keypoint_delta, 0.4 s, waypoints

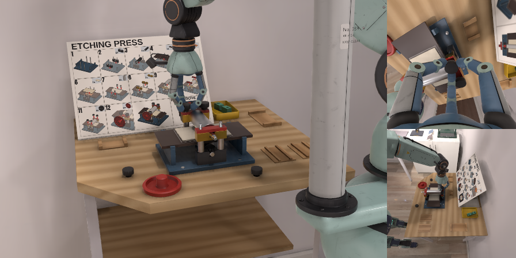R -29 359 1100, 0 100 -1, 64 0 77, 22, tips 0 -19 146, 17 10 145, -16 10 146. Base. Camera 482, -1 36 93, 100 2 0

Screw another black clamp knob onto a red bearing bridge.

R500500499500500537500500467t500508497i493496497m507493496 B500500500
